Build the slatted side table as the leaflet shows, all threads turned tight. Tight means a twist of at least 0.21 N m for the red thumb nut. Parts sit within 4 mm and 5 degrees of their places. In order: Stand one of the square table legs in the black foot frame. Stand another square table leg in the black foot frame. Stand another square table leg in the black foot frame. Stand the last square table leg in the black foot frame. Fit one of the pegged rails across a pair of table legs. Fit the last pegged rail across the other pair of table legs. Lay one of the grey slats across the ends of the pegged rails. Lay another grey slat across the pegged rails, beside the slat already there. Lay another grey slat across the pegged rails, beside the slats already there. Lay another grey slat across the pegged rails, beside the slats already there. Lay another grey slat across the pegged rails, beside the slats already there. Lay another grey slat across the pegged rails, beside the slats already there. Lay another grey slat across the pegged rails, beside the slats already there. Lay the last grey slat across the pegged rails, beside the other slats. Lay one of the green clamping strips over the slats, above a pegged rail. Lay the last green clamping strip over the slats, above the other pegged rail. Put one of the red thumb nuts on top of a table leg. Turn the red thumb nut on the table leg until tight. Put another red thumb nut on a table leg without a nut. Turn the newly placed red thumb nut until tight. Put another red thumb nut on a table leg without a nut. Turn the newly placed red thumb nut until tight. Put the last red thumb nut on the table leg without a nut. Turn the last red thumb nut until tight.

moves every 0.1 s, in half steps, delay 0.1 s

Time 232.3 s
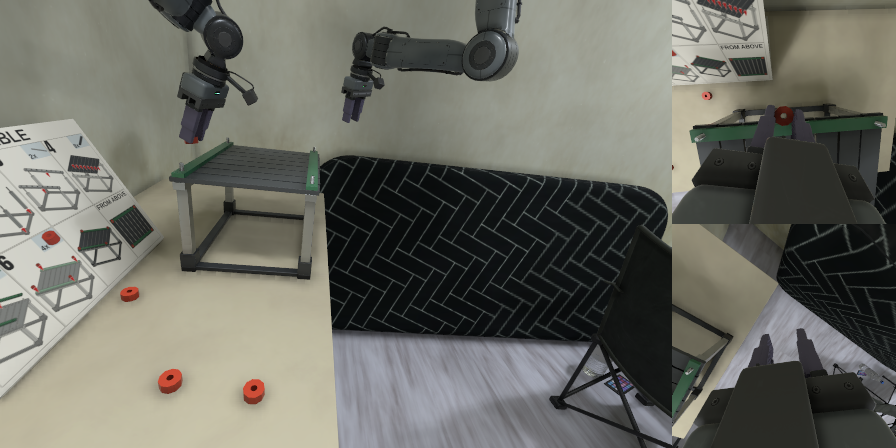C524 R515523519492598520567490574036e584474444 L424535427464593505513500599027e433457341

L513498596497448506500
L515496597497448509500
L513496596497450509500
L513498593499454510500
L509500578499460510500e509474595
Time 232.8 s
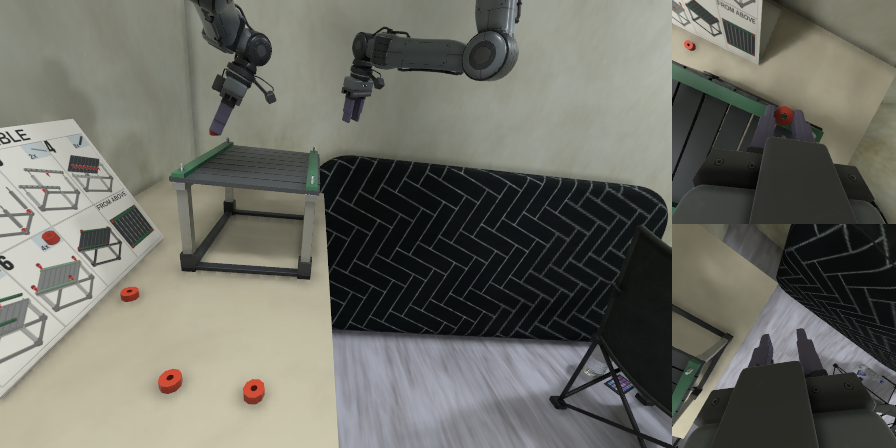C524 R515523519492598521567490574036e584474444 L427534453461590483465502594027e452468376

L505502561500468508500e509474575
L505504538500480506500
L502504521500490503500
L502504507
L500502503501500501500
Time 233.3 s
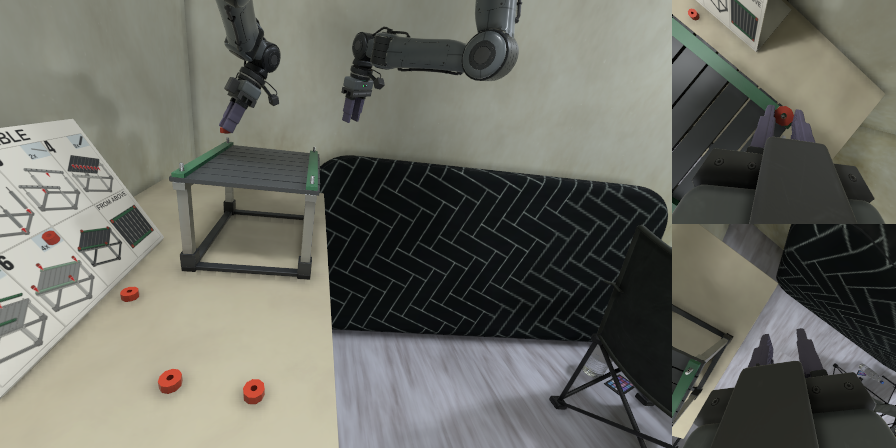C524 R515523519492598520567490574036e584474444 L429534466460588474445500584027e454461395

hold
L499500499
hold
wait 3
L501502501
L504506504
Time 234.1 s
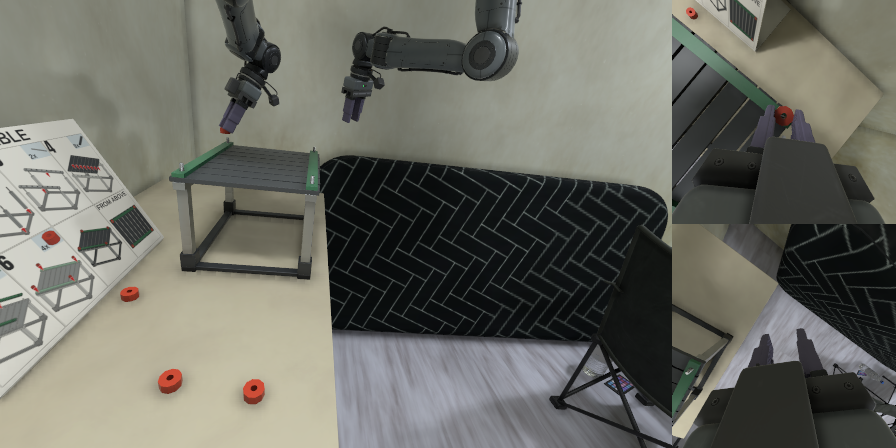C524 R515523519492598520567490574036e584474444 L429534466459588475446499584027e454461395

L506508506
L506508503
L504508501
L501510501
L499510501
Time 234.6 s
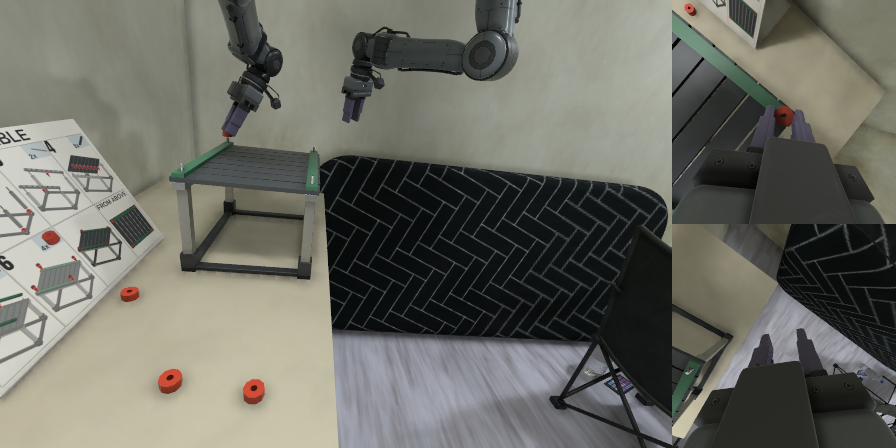C524 R515523519492598520567490574036e584474444 L430536467459588474446499584027e454461397

L500508500
L500508500
L500510500
L500510500
L500508500
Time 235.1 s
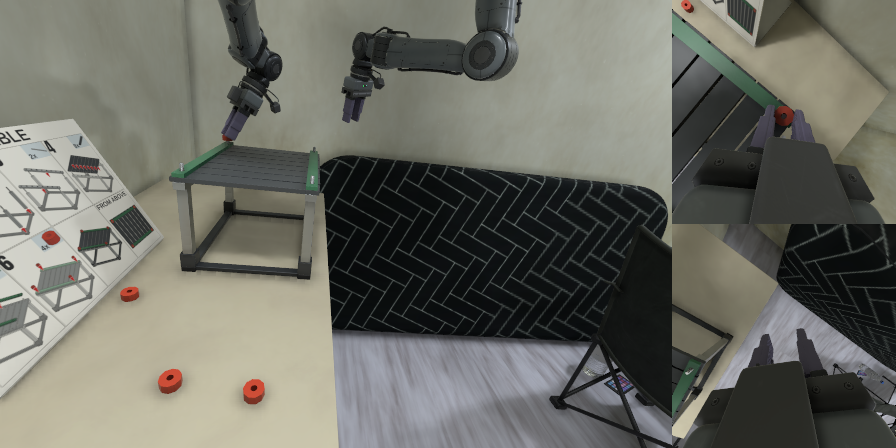C524 R515523519492598520567490574036e584474444 L430539467459588474446499584027e454460398

hold
L500502500
hold
hold
L500502500500500500512
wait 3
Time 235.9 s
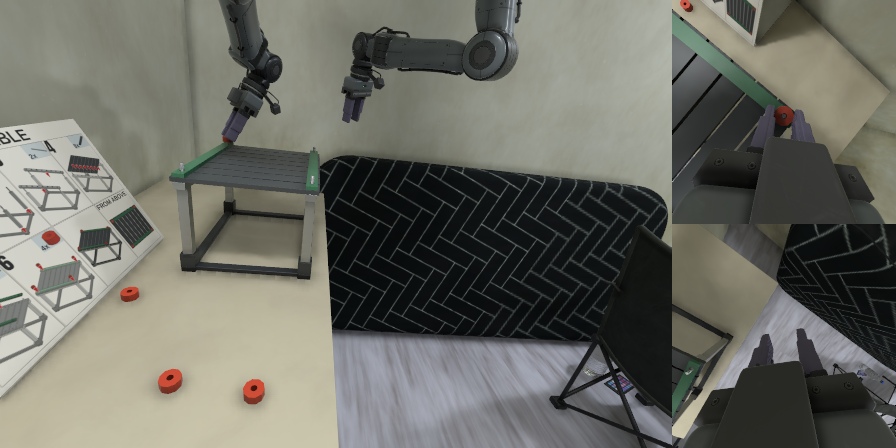C524 R515523519492598520567490574036e584474444 L430540467459588474446500584027e454460398

hold
hold
L500500500501500496500
L500500500507500490500
L500504500514500480500
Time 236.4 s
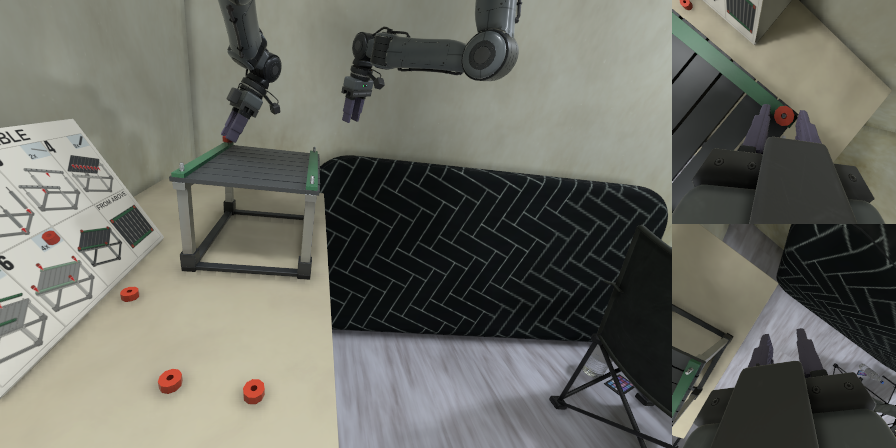C524 R515523519492598520567490574036e584474444 L430540467462589475446500584039e454460398

L500506497519500468500
L499506499522500463500
L500504500523500461500
L501502501523500467500
L500502500516500477500
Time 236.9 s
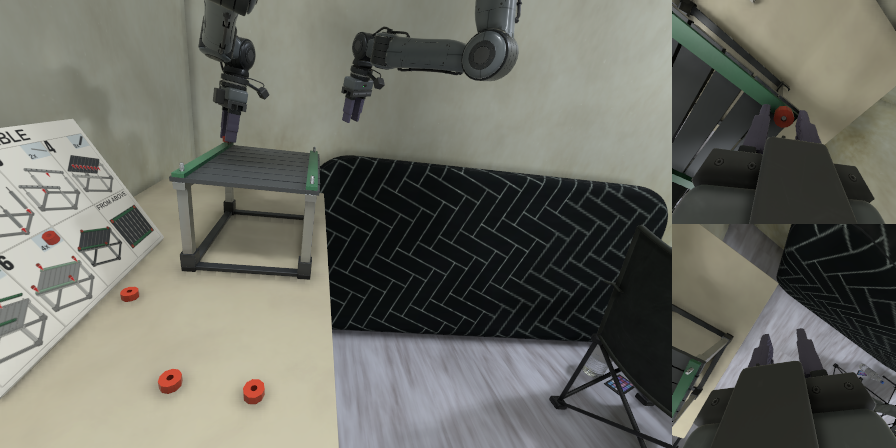C524 R515523519492598520567490574036e584474444 L430541467491599494446500584039e456465389

L500502500508500486500
hold
L500500500500500500483
hold
L499500499500500500500
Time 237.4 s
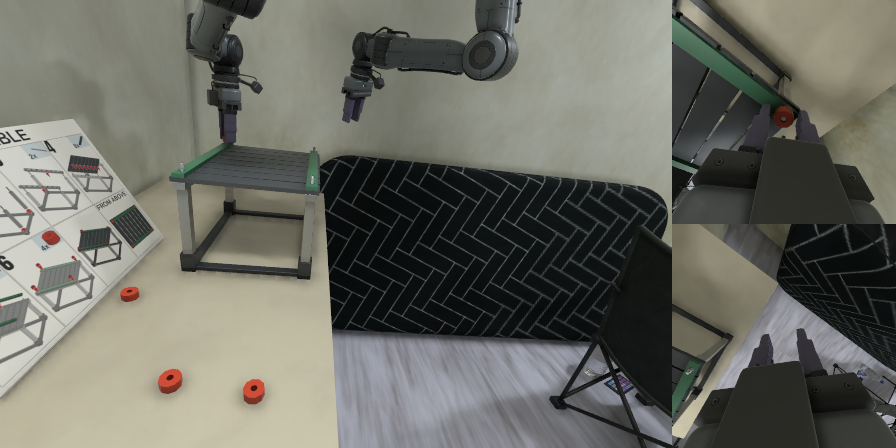C524 R515523519492598520567490574036e584474444 L430541467500600500446500584039e459466388

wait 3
L500500500500500500492
hold
hold
L500500500500518500500
L500500500500540500500e479490505
L500500500500570500500
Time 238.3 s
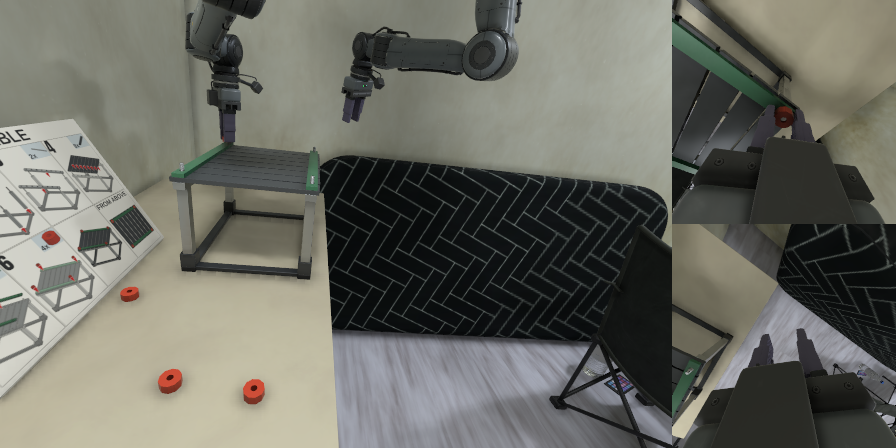C524 R515523519492598520567490574036e584474444 L430541467500600500450500587027e458466388

L500500500500594500500
L500500500500604500500
L500500500500608500500
L500500500500608500500e455468515
L500500500500608500500
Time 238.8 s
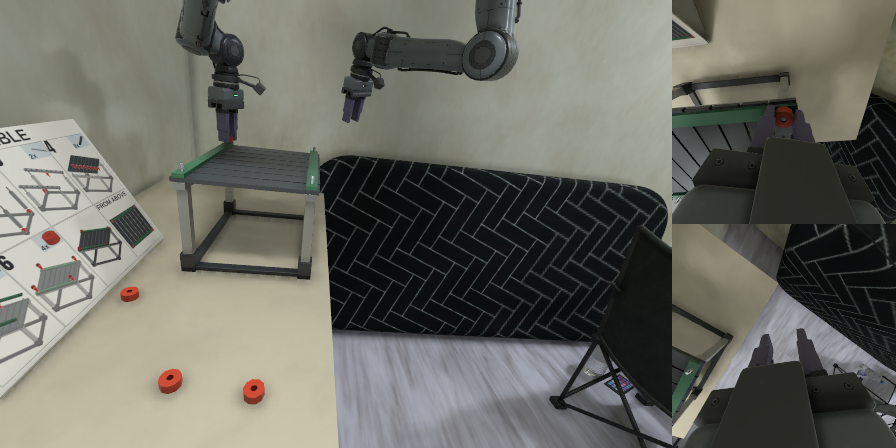C524 R515523519492598520567490574036e584474444 L430541467500600500534500594027e448461391

L500500500499610499500
L500500500499610499500
L500500500500610500500
L501500499500608500500
L500500500500608500500
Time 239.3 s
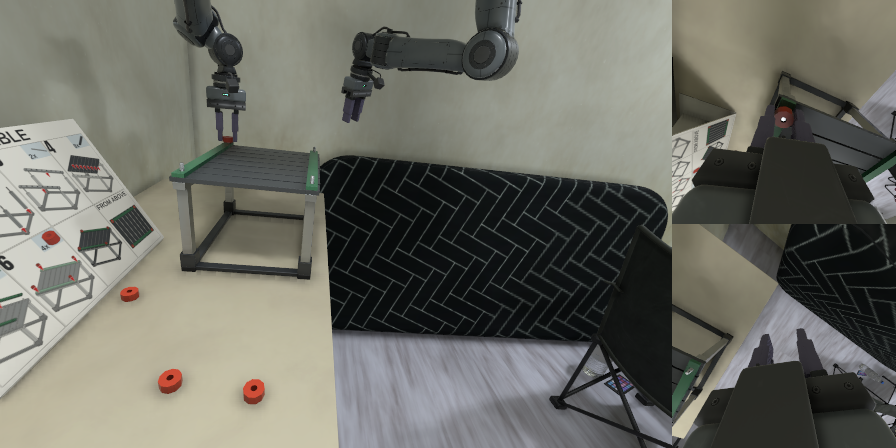C524 R515523519492598520567490574036e584474444 L430541467500600500598500517027e439453394

L500500500500610500500
L500500500500610500500
L500500500500610500500
L500500500500610500500
L500500500500610500500
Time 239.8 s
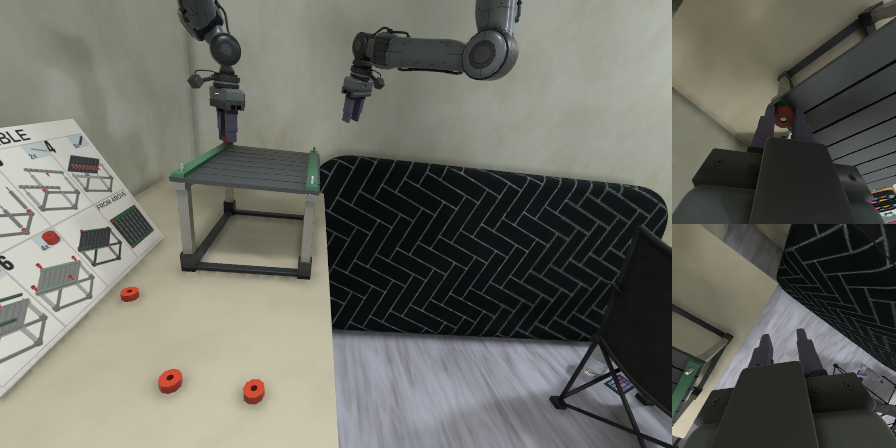C524 R515523519492598520567490574036e584474444 L430541467500600500564500423027e433447397

L500500500500610500500
L501500499500610500500
L501500499500610500500
L500500500500610500500
L500500500500610500500
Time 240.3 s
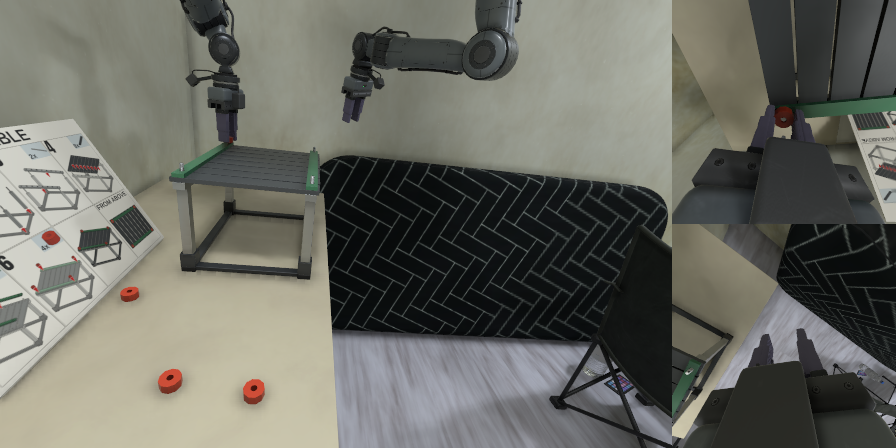C524 R515523519492598520567490574036e584474444 L430542467500600500465500406027e429440400

L500500500500610500500
L500500500500610500500
L500500500500610500500
L500500500500608500500
L500500500500610500500
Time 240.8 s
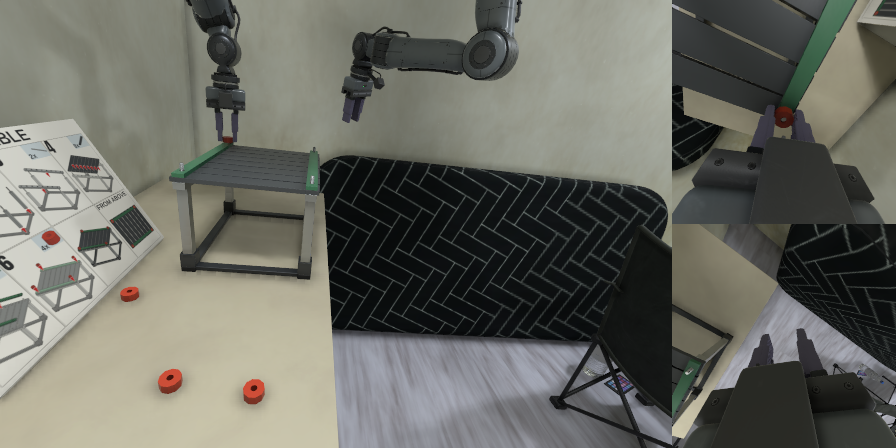C524 R515523519492598520567490574036e584474444 L430542467500600500401500484027e427433404

L501500499500610500500
L501500499500608500500
L500500500500608500500
L500500500500602500500
L500500500500578500500
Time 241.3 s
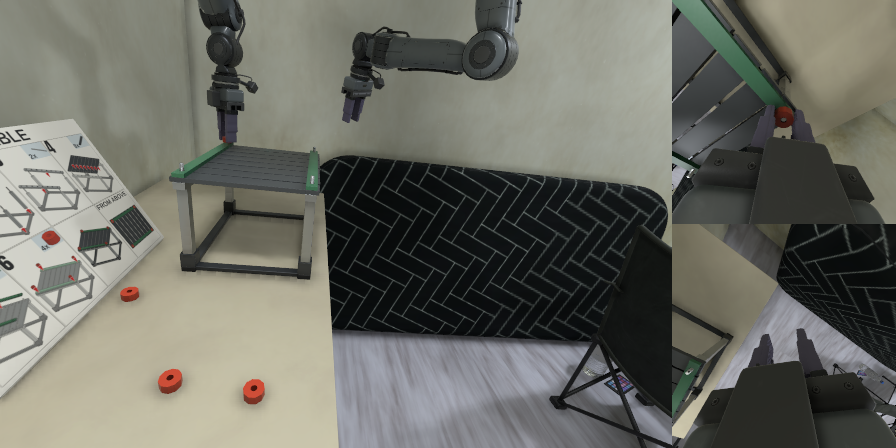C524 R515523519492598520567490574036e584474444 L430542467500600500436500577027e426426409

L500500500500552500512
L500500500500526500500
L500500500500508500500
hold
L500500500500496500500
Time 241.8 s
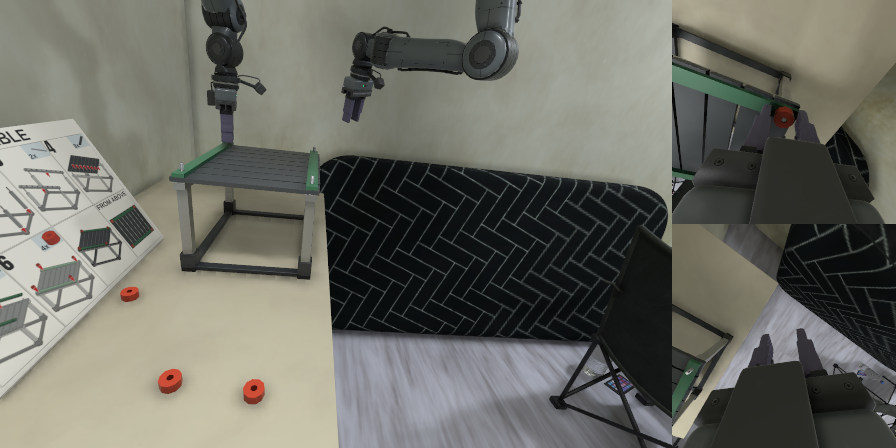C524 R515523519492598520567490574036e584474444 L430542467500600500475500597039e426422412

L500500500500480500500
L500500500500460500500
L500500500500432500500
L500500500500408500500
L500500500500396500500
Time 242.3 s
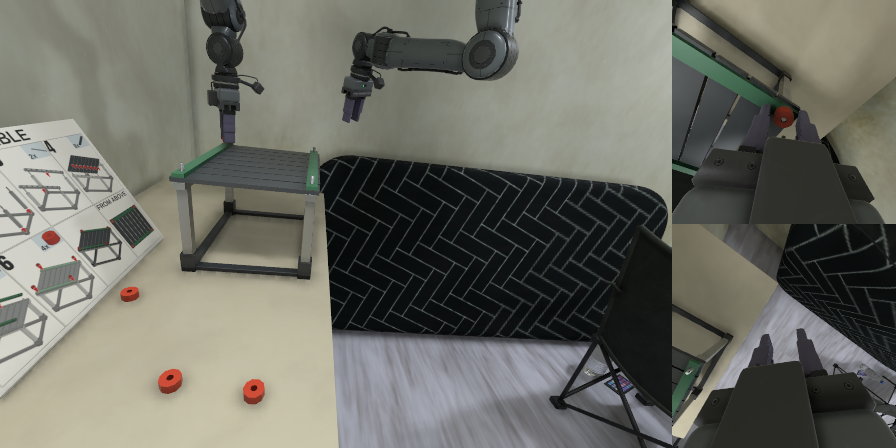C524 R515523519492598520567490574036e584474444 L430542467500600500447500585039e426424410

L500500500500392500500
L499500499500390500500
L500500500500390500500
L501500501500390500500
L500500500500390500500
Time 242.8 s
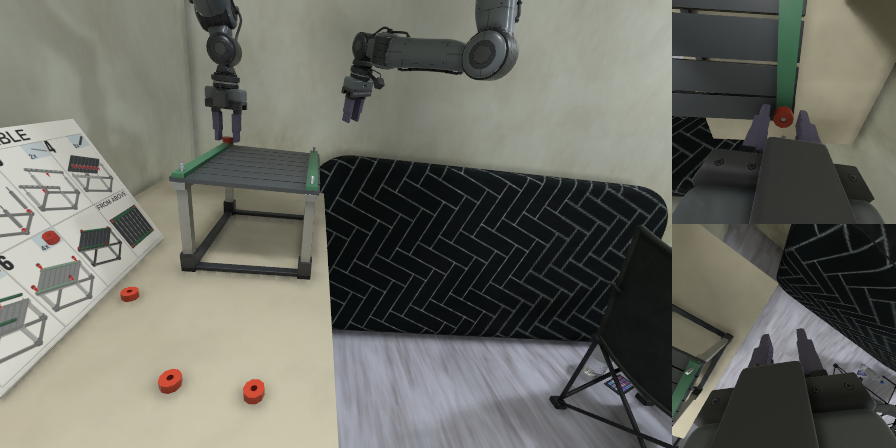C524 R515523519492598520567490574036e584474444 L430542467500600500400500498039e426432405

L499502499500390500500
L500502500500390500500
L503500500500392500500
L500500500500392500500
L500500500500390500500
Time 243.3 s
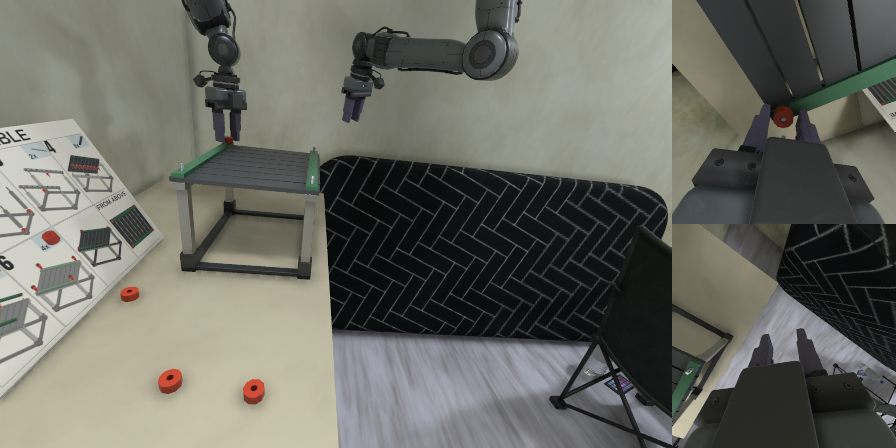C524 R515523519492598520567490574036e584474444 L430542467500600500452500412039e429439400

L500500500500390500500
L501500501500390500500
L500500500500390500500
L500500500500390500500
L500500500500390500500
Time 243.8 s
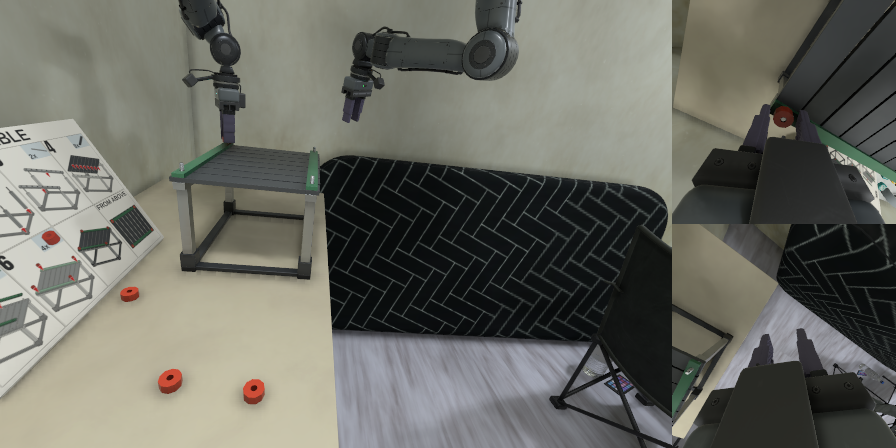C524 R515523519492598520567490574036e584474444 L430542467500600500553500415039e433446397

L500500500500392500500
L500502500500390500500
L500502500500390500500
L501500501500390500500
L501500501500390500500
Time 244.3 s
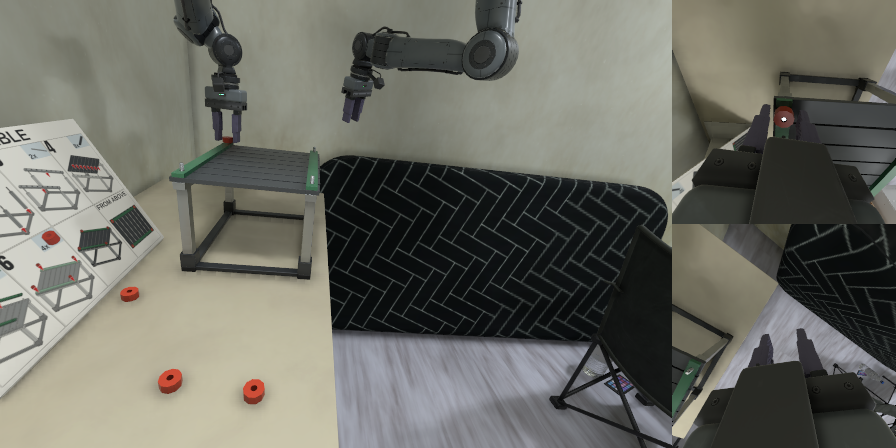C524 R515523519492598520567490574036e584474444 L430542467500600500600500504039e438453394

L500500500500392500500e524522492
L499500499500392500500
L499500501500390500500
L503500500500390500500
L503500500500390500500
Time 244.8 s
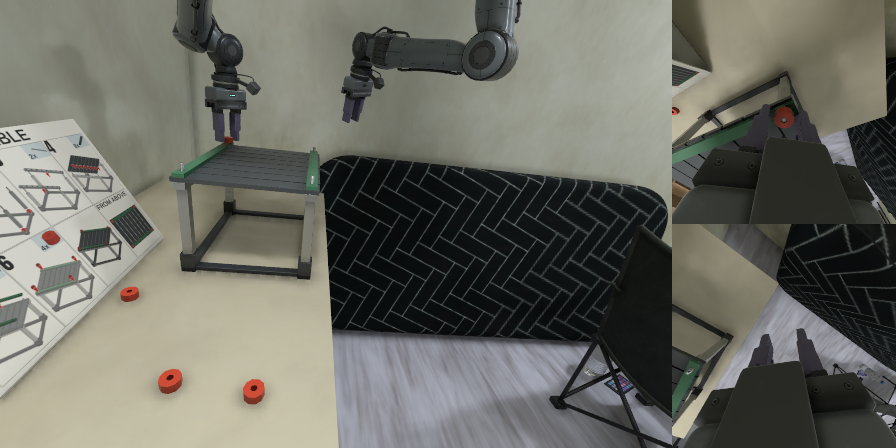C524 R515523519492598520567490574036e584474444 L430542467500600500547500588039e446459392

L500500500500394500500
L500500500499400501500
L499500499500422503500e525514491
L500500500501450501500
L497500500501474501500
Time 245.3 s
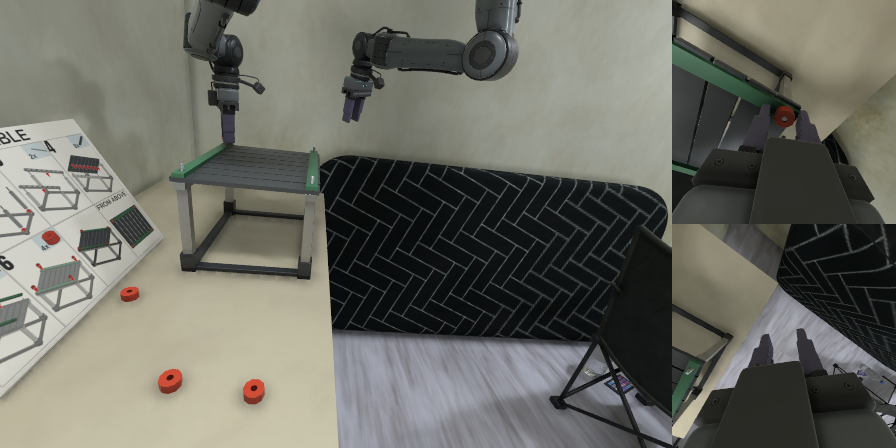C524 R515523519492598520567490574036e584474444 L430542467500600500456500590039e457466389

L501500501500492500483
hold
hold
hold
hold
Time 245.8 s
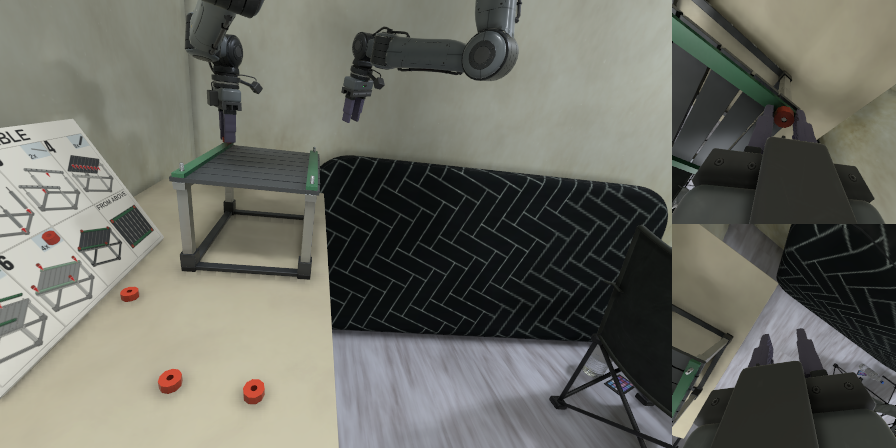C524 R515523519492598520567490574036e584474444 L430542467500600500445500584027e458466388

L500500500500500500493
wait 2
L500500500500520500500
L500500500500542500500
L500500500500568500500
L500500500500592500500
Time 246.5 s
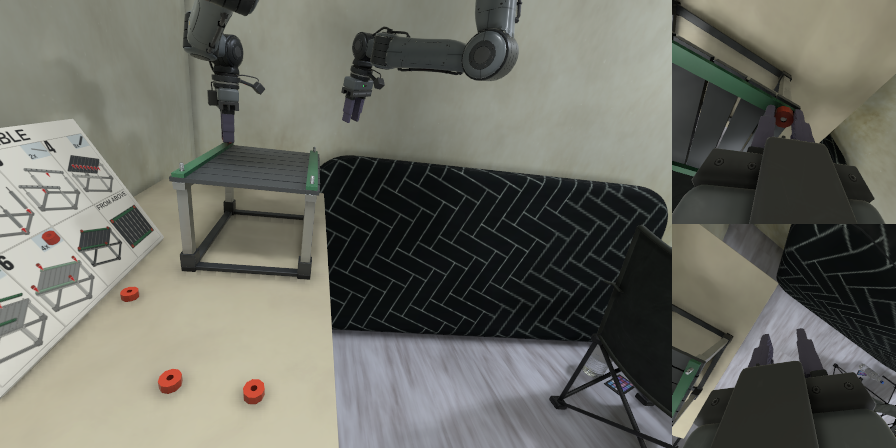C524 R515523519492598520567490574036e584474444 L430542467500600500465500594026e457465389

L500500500500606500500e452474512
L500500500500608500500
L500500500500608500500
L500500500500610500500
L500500500500610500500
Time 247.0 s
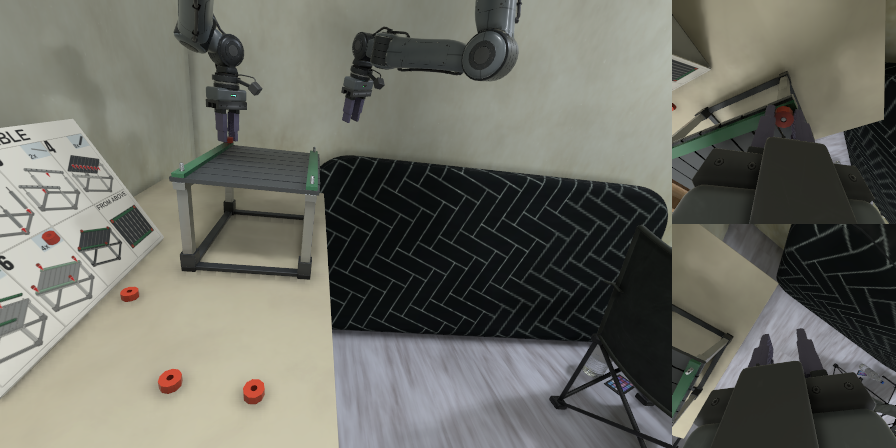C524 R515523519492598520567490574036e584474444 L430542467499600500561500579026e446459392

L500500500500608500500
L500500500500608500500
L500500500499610499500
L500500500499610499500
L500500500500610500500
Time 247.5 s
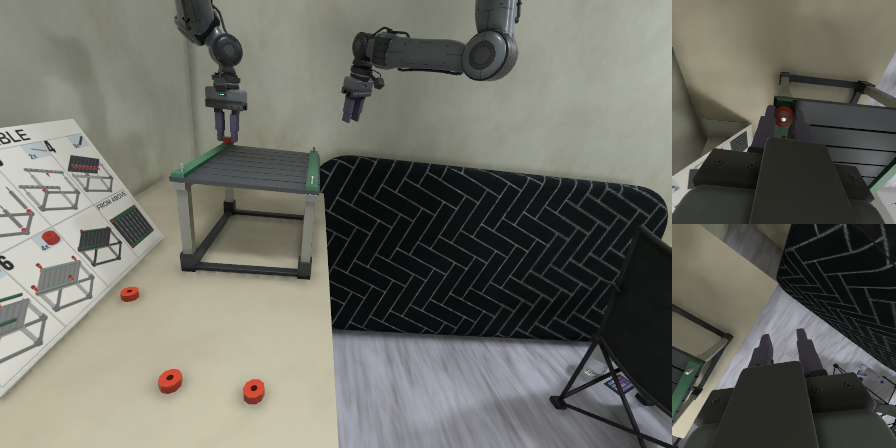C524 R515523519492598520567490574036e584474444 L430542467500600500599500486026e437452394

L501500499500610500500
L500500500499610499500
L500500500499610499500
L501500499500610500500
L501500499500610500500
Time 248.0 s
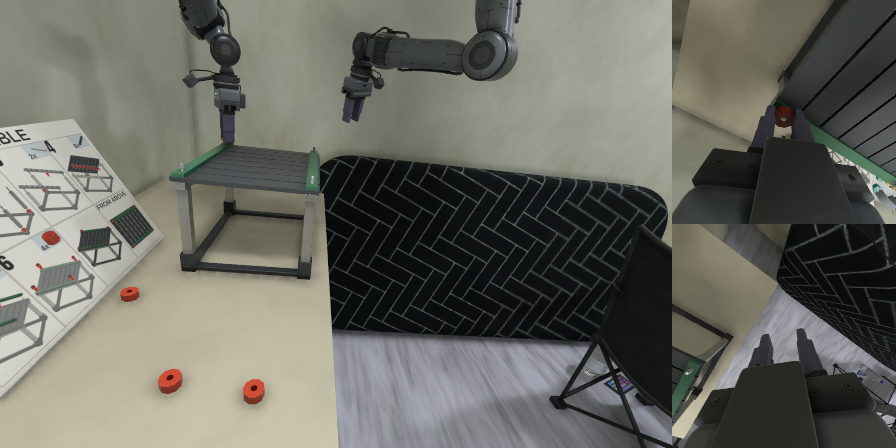C524 R515523519492598520567490574036e584474444 L430542467500600501537501407026e432446397

L501500499499610499500
L501500499497610500500
L501500499499610501500
L501500499500610500500
L500502500500610500500
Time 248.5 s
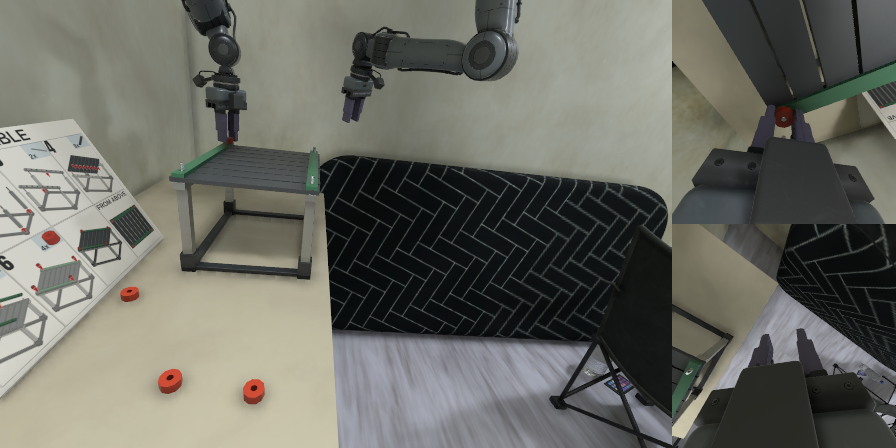C524 R515523519492598520567490574036e584474444 L430542467500600501438500422026e428439401

L500502500499610501500
L500502500499610501500
L500502500500608500500
L500502497500610500500
L501502499500610500500
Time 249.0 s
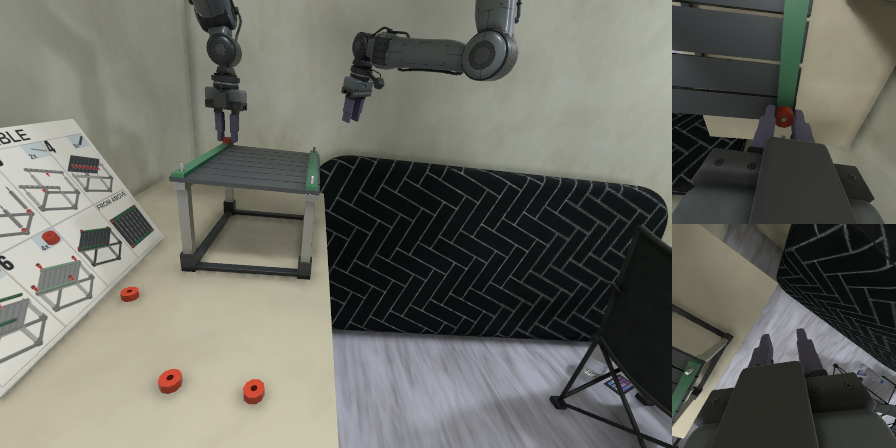C524 R515523519492598520567490574036e584474444 L430542467501600500401500515026e426432405

L500502500499610501500
L500502500499608501500
L500502500500600500500
L501500499500578500500
L501500499500554500513
